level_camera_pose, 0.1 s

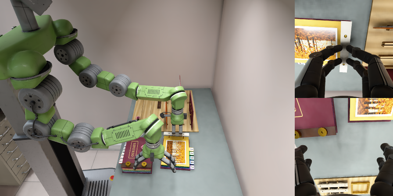R -23 799 590, 0 100 0, 99 0 -14, 126, tips 18 -88 137, 18 88 137, -18 88 137, -18 -88 138. L 106 832 833, 0 100 0, 12 0 99, 7, tips 19 12 145, 18 -11 145, -18 -12 145, -18 14 146. Base. Camera 904, -4 57 82, 100 7 0
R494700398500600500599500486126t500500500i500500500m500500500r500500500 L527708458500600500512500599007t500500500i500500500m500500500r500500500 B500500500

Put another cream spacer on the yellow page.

Rt500501500 L527710458500600500511500599000t500497500i500507498m500506498r500493497
